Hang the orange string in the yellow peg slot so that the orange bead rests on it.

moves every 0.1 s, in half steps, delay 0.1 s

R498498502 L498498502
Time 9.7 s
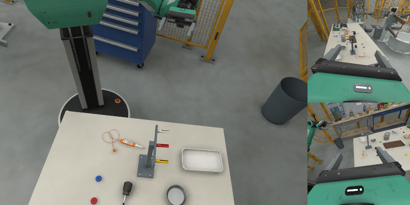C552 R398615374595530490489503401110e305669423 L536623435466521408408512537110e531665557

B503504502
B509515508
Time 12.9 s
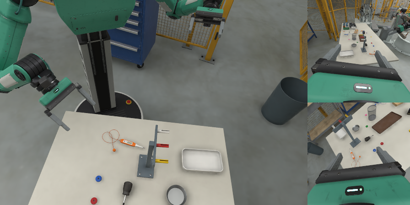C552 R460659353566564460440513421110e355679408 L569623440474522406405512529110e553665562

R538582498513530518500
R537582503513530518484
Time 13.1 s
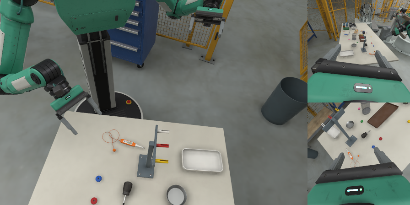C552 R464668352557570456431512429095e362682409 L569623440474522406405512529110e553665562

R535580507511530517500e550514497
R538580513511530517485e504464433
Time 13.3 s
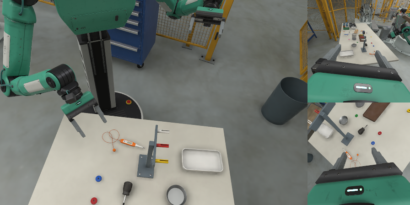C552 R469677352547575454422510438080e369685410 L569623440474522406405512529110e553665562

R535580515512528516500e480422380
R528582512512528516486e501422383
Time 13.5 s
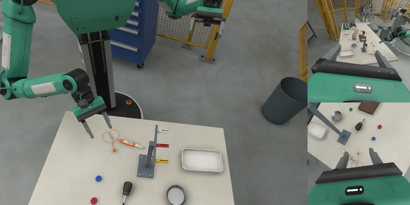C552 R473685354536580452415507447065e371683404 L569623441474521406405512529110e553665562

R522580513512528516500e529448419
R520570513512524514485e541472452
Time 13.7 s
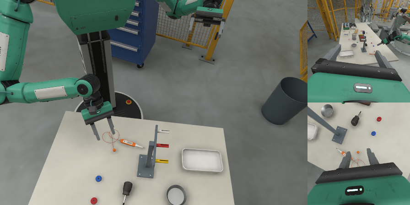C552 R476695355526583451410503457051e371674392 L569623440474522406405512529110e553665562

R518560512507514507500e530484473
R513552508e514488482
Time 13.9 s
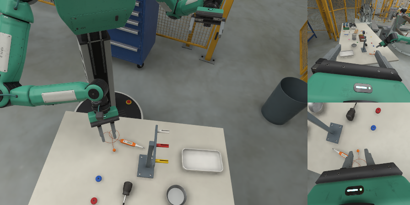C552 R478702356518586453406500465036e375671386 L569623440474522406405512529110e553665562

R507538503502500500500e504490487
R502526500e503494492
